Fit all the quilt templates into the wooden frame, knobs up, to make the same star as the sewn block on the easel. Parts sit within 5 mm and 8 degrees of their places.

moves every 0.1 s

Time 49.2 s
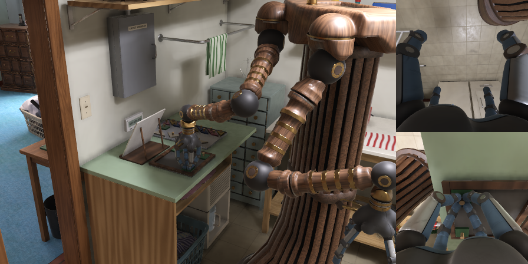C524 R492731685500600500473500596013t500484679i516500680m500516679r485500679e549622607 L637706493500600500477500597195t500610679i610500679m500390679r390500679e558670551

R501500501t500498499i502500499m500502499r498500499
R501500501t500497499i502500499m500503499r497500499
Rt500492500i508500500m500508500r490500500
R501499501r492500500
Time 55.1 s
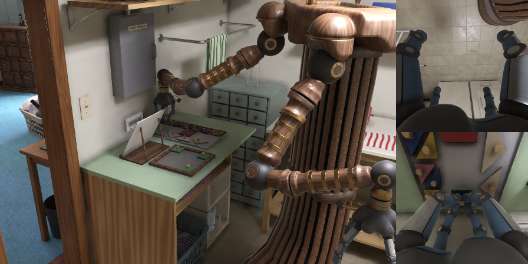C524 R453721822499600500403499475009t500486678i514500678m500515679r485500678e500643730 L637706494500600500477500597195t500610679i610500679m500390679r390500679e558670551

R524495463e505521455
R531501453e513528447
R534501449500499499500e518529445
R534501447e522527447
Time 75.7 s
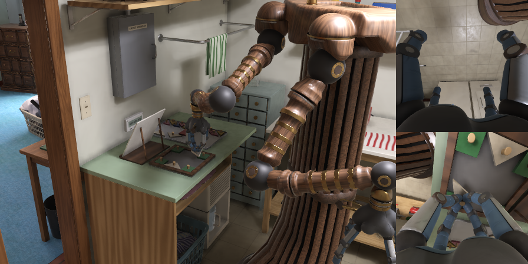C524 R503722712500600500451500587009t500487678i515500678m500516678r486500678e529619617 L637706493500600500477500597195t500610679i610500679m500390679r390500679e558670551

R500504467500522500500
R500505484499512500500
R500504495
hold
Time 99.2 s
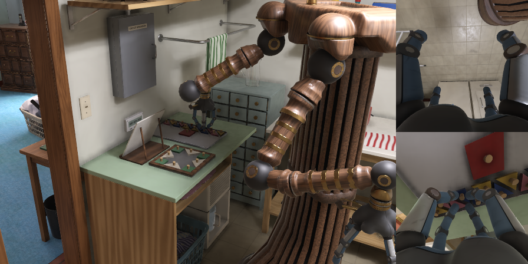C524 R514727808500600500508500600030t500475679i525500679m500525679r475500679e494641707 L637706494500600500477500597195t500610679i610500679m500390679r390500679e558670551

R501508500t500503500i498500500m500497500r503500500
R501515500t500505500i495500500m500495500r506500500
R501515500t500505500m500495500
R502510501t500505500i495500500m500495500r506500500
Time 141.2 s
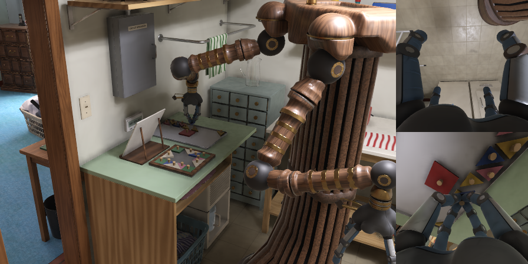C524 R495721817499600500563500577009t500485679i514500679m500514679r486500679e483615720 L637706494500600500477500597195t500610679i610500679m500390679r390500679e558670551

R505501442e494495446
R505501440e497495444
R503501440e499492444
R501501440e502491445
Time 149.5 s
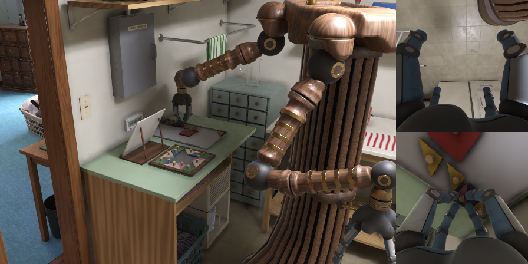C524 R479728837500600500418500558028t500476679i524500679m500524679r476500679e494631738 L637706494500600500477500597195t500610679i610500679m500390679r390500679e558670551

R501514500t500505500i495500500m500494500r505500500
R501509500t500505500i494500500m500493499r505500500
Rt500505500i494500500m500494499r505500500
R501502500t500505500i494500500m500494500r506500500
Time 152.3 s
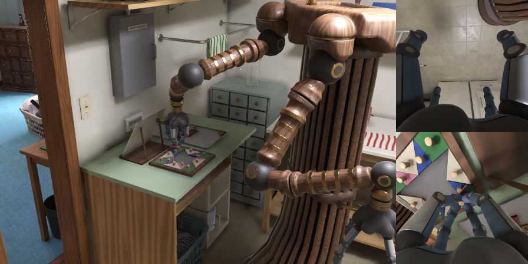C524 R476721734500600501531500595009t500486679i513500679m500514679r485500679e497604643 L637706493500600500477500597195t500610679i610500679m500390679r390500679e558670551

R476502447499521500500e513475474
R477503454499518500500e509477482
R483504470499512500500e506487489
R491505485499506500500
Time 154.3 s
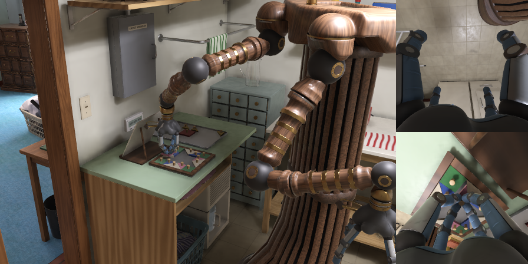C524 R465724713500600500556500583009t500486679i513500679m500514679r485500679e501597634 L637706493500600500477500597195t500610679i610500679m500390679r390500679e558670551

R500513501
R500513501500499501500
R501511501
R501508501
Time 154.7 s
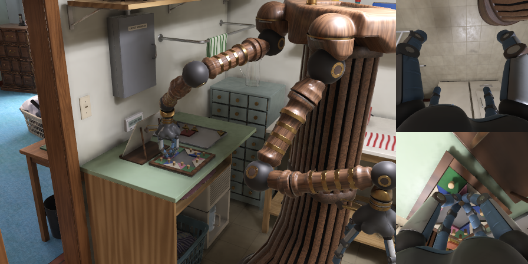C524 R465729713500600500556500583009t500486679i513500679m500514679r485500679e502601635 L637706493500600500477500597195t500610679i610500679m500390679r390500679e558670551

R499507501
R498506501
R497505501
R497503501
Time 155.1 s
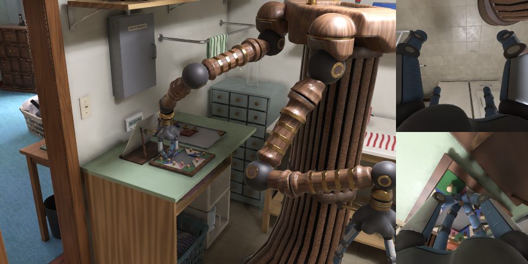C524 R464731713500600500556500583009t500486679i513500679m500514679r485500679e501603636 L637706493500600500477500597195t500610679i610500679m500390679r390500679e558670551

hold
R500502501500500500500
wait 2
R501501501t500505497i495500497m499494497r507500496
R501500501t500499500i499500500m500499500r501500500
R500499501i501500500m500501500r499500500
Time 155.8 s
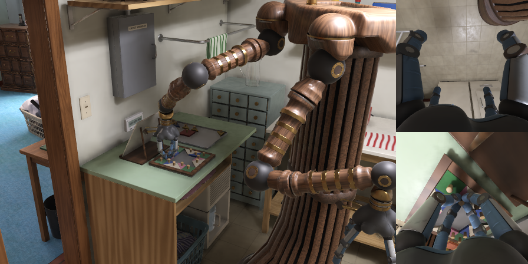C524 R463731713500600500556500583010t500485679i514500679m500514679r484500679e501603637 L637706493500600500477500597195t500610679i610500679m500390679r390500679e558670551

Rt500499500i501500500m500502500r498500500
Rt500499499i502500499m500502499r498500499
R501500500t500498499i503500499m500503499r497500499
Rt500492500i509500500m500509500r491500500
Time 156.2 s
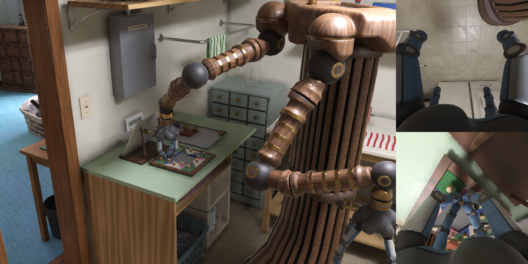C524 R463731713500600500556500583014t500483679i515500679m500516679r482500679e501602636 L637706493500600500477500597195t500610679i610500679m500390679r390500679e558670551

R501499501t500492500i509500500e498495501
R501494501r495500500
R501489502r499500500
R504485505500497500500
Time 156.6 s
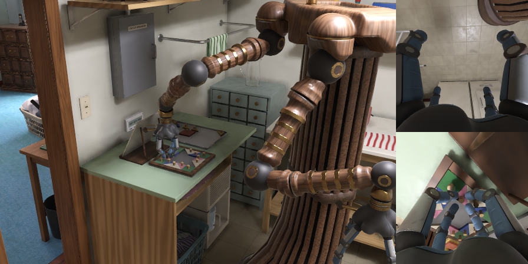C524 R463728713500600500556500583030t500475679i524500678m500525679r475500679e501600636 L637706493500600500477500597195t500610679i610500679m500390679r390500679e558670551

R509484511500492500500
R519490525500481500500e507522498
R528497539500471500500e506539506
R530501549500466500500
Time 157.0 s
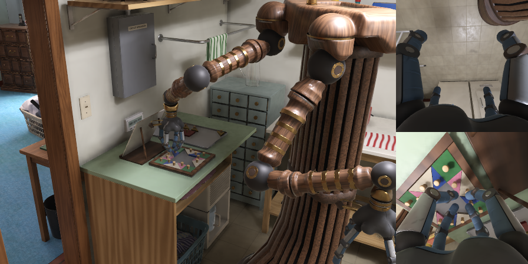C524 R469723721500600500537500593031t500475679i525500679m500525679r475500679e503607636 L637707493500600500477500597195t500610679i610500679m500390679r390500679e558670551

R526502553500464500500
R523502556500463499500
R519501559500462500500e490537540
R513501563500460500500e490537547
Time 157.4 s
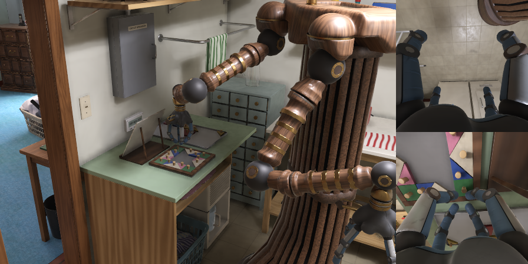C524 R481723747500600500476500597031t500475679i525500679m500525679r475500679e500623650 L637706493500600500477500597195t500610679i610500679m500390679r390500679e558670551

R507502566500459500500e492538553
R500502567500459500500e494535557
R496501567500459500500e495530560
R492501566500458501500e497525561
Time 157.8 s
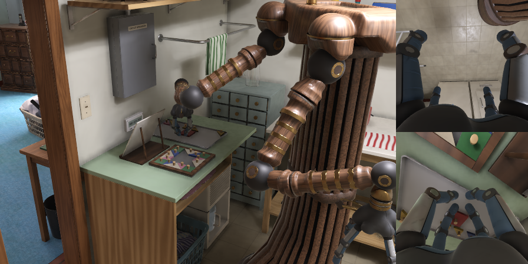C524 R482723772501600500429501570031t500475679i525500679m500525679r475500679e497639675 L637706493500600500477500597195t500610679i610500679m500390679r390500679e558670551

R488501565501458502500e499520562
R485501565501459501500e500514563
R484500565501459501500e501508565
R484500564501459502500e502503565
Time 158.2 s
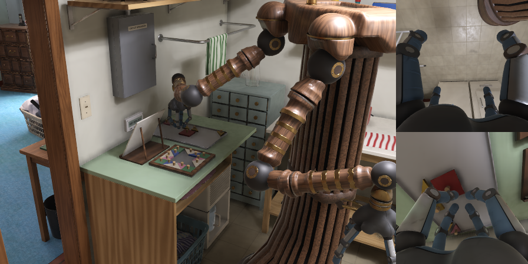C524 R476724805502600499400502506031t500475679i525500679m500525679r475500679e497645704 L637706493500600500477500597195t500610679i610500679m500390679r390500679e558670551

R484500563501460502500e504497564
R487502558501463502500e506494560
R490504551501468502500e507492553
R493505537502477502500
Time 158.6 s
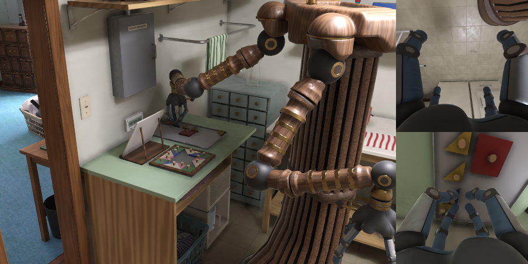C524 R471725830502600498412501452031t500475679i525500679m500525679r475500679e500643732 L637706494500600500477500597195t500610679i610500679m500390679r390500679e558670551

R495505519502488502500
R497504506
hold
R499500500501500501500
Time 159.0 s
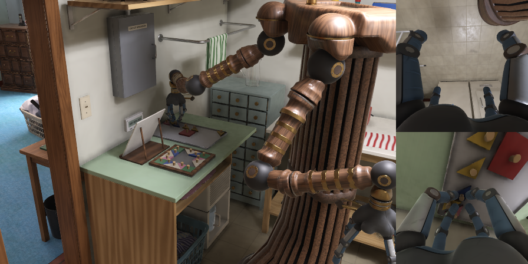C524 R469727835501600500418500443031t500475679i525500679m500525679r475500679e501642738 L637706494500600500477500597195t500610679i610500679m500390679r390500679e558670551

hold
hold
R501500500
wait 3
R501500499
hold
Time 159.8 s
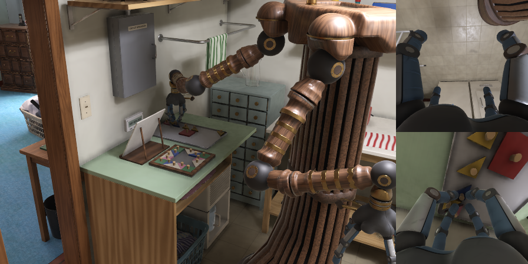C524 R469727835500600500418500443031t500475679i525500679m500525679r475500679e501642737 L637706494500600500477500597195t500610679i610500679m500390679r390500679e558670551

R501500499
hold
hold
R501507500t500502500i498500500m500496499r502500500
R501514501t500505500i496500500m500494499r505500500
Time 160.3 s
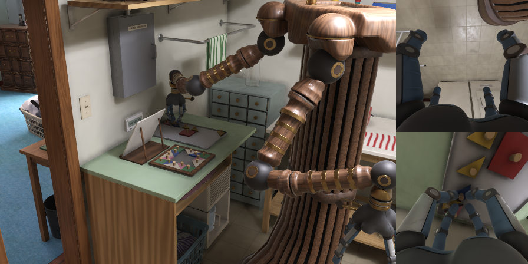C524 R469727835500600500418500443031t500475679i525500679m500525679r475500679e501643737 L637706494500600500477500597195t500610679i610500679m500390679r390500679e558670551

R501514501i496500500m500495500
R501510500t500505500i495500500m500496500r505500500
Rt500505500i495500500m500495500r505500500
R501502499t500505500i495500500m500495500r505500500
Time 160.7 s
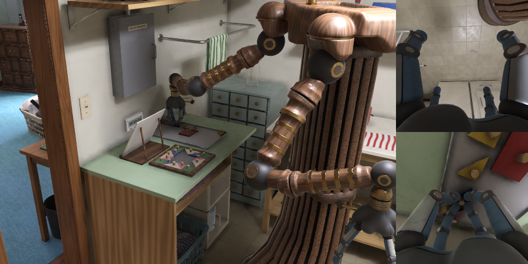C524 R469732835500600500418500442017t500482679i519500679m500518679r481500679e503644738 L637706494500600500477500597195t500610679i610500679m500390679r390500679e558670551

Rt500505500i495500500m500495500r505500500
Rt500505500i495500500m500495500r506500500
Rt500499500i495500500m500500499r501500500
R501499500t500503498i496500498m500495497r504500497
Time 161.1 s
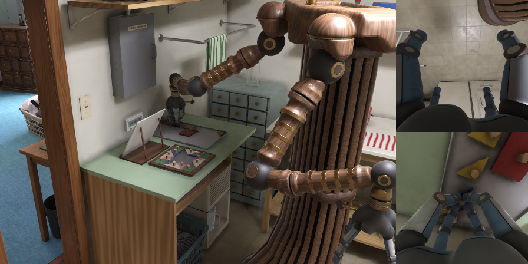C524 R469732835500600500418500443011t500485680i515500680m500516680r484500680e503644738 L637706494500600500477500597195t500610679i610500679m500390679r390500679e558670551

R501492500t500506496i492500494m500490494r509500494
R501483499t500509495i489500492m500486493r513500492
R502476495i489500493
R504475488r512500494e491495483
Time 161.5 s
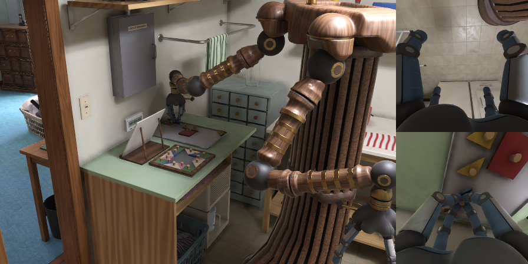C524 R469726834500600500418500443009t500486678i514500678m500514679r485500678e501643736 L637706494500600500477500597195t500610679i610500679m500390679r390500679e558670551

R506483471m500488494e492503467
R509494455e498514452
R511500444e503520443
R513501439e508520440
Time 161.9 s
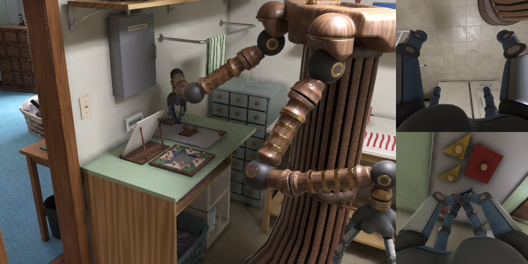C524 R472721817499600501418500443009t500486678i514500678m500514679r486500679e500648716 L637706494500600500477500597195t500610679i610500679m500390679r390500679e558670551

R513502436e512519439
R513502436e515516441
R513501437e518513443
R513501437e514502442
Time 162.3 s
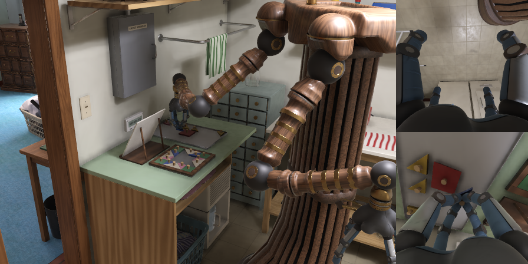C524 R477721792499600501418500443009t500486678i514500678m500514679r486500679e507656689 L637706493500600500477500597195t500610679i610500679m500390679r390500679e558670551

R513502437e510492440
R513502436498499499500e515492441
R513501436e523496444
R513501436e528496445
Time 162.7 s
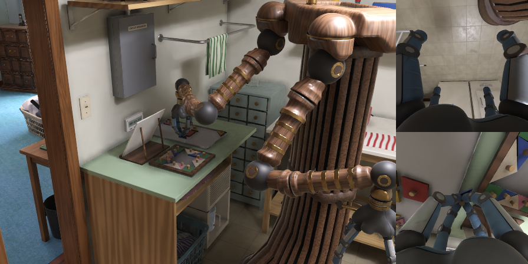C524 R482721765499600501419500442009t500486678i514500678m500514679r486500679e515654662 L637706493500600500477500597195t500610679i610500679m500390679r390500679e558670551

R513502437e530493446
R512502437e532489447
R512501437e534486449
R513501437e536483451
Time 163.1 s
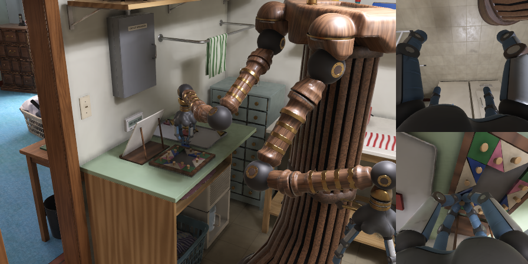C524 R487721734499600501419500442009t500486678i514500678m500514679r486500679e530650638 L637706493500600500477500597195t500610679i610500679m500390679r390500679e558670551

R513502437e538480453
R512502438e540479456
R511502442e539479462
R510503449e535481469
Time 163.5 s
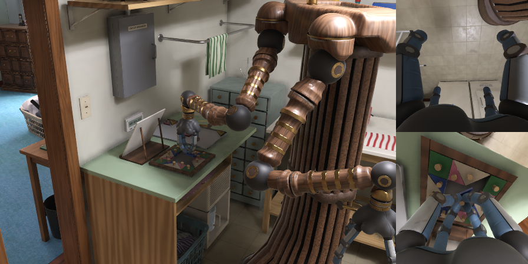C524 R492721707499600500419500442009t500486678i514500678m500514679r486500679e547641619 L637706493500600500477500597195t500610679i610500679m500390679r390500679e558670551

R507505466e526492483
R504506483e518503495
R502504495m499488494
hold
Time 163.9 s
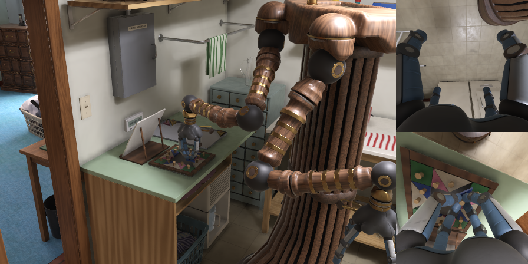C524 R494723696500600500419500442009t500486678i514500678m500514679r486500679e556640614 L637706493500600500477500597195t500610679i610500679m500390679r390500679e558670551

hold
hold
hold
hold
R500501502
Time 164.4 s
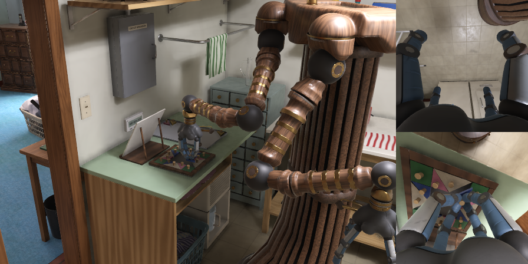C524 R494723696500600500419500442009t500486678i514500678m500514679r486500679e556640614 L637706493500600500477500597195t500610679i610500679m500390679r390500679e558670551

hold
R501501502
hold
hold
R501506501
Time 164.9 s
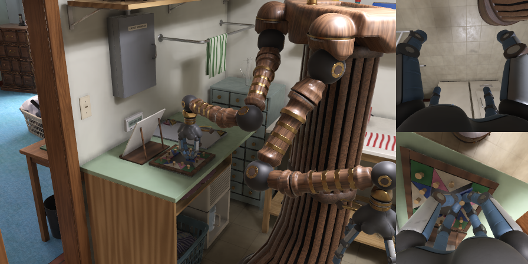C524 R494723697500600500419500442009t500486678i514500678m500514679r486500679e556640615 L637706493500600500477500597195t500610679i610500679m500390679r390500679e558670551

R501511501500501500500
R501514501
R501513501
R501511501
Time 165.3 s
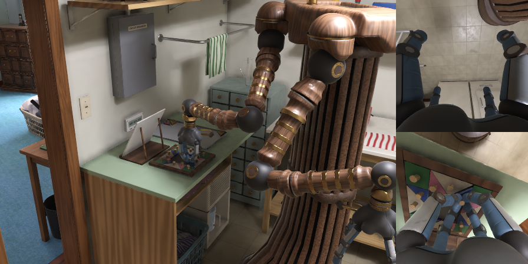C524 R494728697500600500418500443009t500486678i514500678m500514679r486500679e556642615 L637706493500600500477500597195t500610679i610500679m500390679r390500679e558670551

R501509501
R502507500
R502505499
R502504498
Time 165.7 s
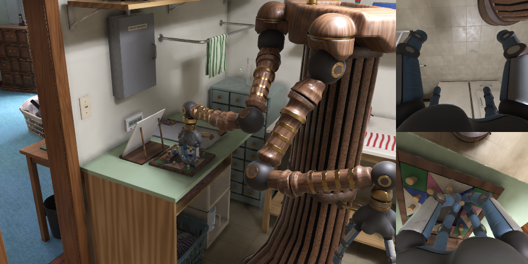C524 R495731696500600500418500443009t500486678i514500678m500514679r486500679e557643616 L637706493500600500477500597195t500610679i610500679m500390679r390500679e558670551

R503504498
R502503499
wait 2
R501501501t500504498i495500497m499494497r506500497
R501500501t500501500i499500500m500499500r501500500
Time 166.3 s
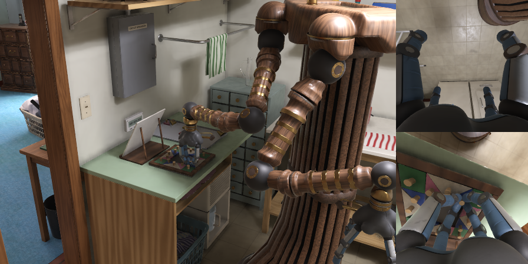C524 R495732695500600500418500443009t500486679i514500678m500514679r486499679e558643615 L637706493500600500477500597195t500610679i610500679m500390679r390500679e558670551

R501499501t500499500i501500500m500501500r499500500
Rt500498500i501500500m500502500r498500500
R500500501t500498499i502500499m500502499r498500499
R500500501t500497499i503500499m500503499r497500499
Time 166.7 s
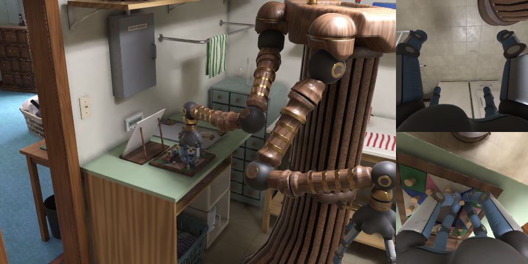C524 R495731695500600500418500443013t500483679i516500679m500516679r483499679e558643615 L637706493500600500477500597195t500610679i610500679m500390679r390500679e558670551

Rt500492500i508500500m500510500r492500500
R501499501m500509500
R501495501i506500501m500506501
R501490502r498501500
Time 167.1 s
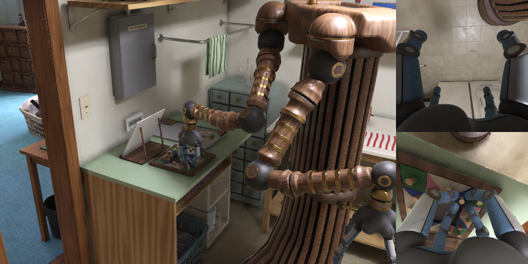C524 R495730695500600500418500443029t500476679i524500679m500525679r476499679e558642615 L637706493500600500477500597195t500610679i610500679m500390679r390500679e558670551

R500485506500502500500r499501500
R498484514500505500500e485494501
R494490530500510500500e470498510
R491497546500515500500e457504521
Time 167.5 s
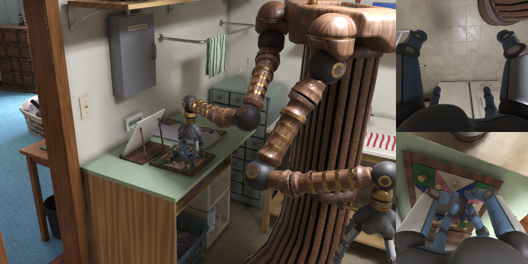C524 R494724702500600500414500450030t500475679i525500679m500525679r475500679e551641617 L637707493500600500477500597195t500610679i610500679m500390679r390500679e558670551

R488501558500519500500e448507531
R487502563500522500500e445506539
R487501565500523500500e446504543
R488500565500522501500e449503546
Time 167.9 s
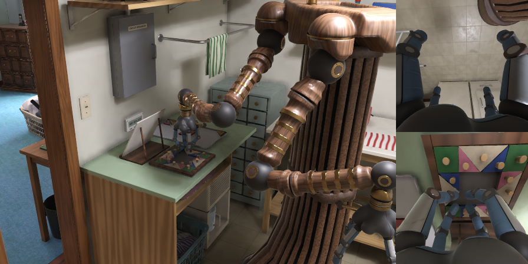C524 R488724728501600500402501479030t500475679i525500679m500525679r475500679e527643633 L637706493500600500477500597195t500610679i610500679m500390679r390500679e558670551

R488501565501522501500e453501549
R487501564501522501500e456498551
R487501564501522501500e459495554
R487500564501522501500e463494556
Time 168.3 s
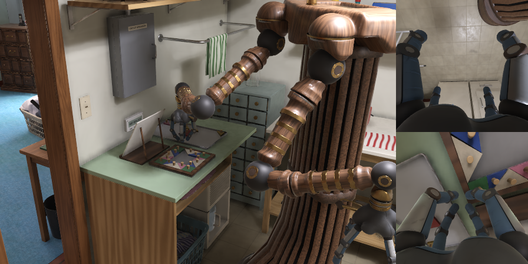C524 R483724756501600499401501513030t500475679i525500679m500525679r475500679e507642657 L637706493500600500477500597195t500610679i610500679m500390679r390500679e558670551

R487500564501522501500e467492557
R487501564501522501500e471490559
R486500563501522501500e475488560
R486500563501522501500e480487561
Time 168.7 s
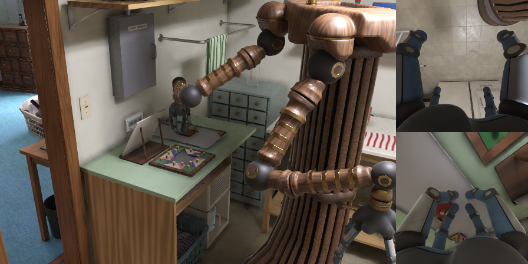C524 R477724784501600499411501545030t500475679i525500679m500525679r475500679e494638684 L637706493500600500477500597195t500610679i610500679m500390679r390500679e558670551

R486500564501522501500e484487562
R486500564501523501500e488485564
R486501563501523501500e494486564
R485500563501522501500e499485565
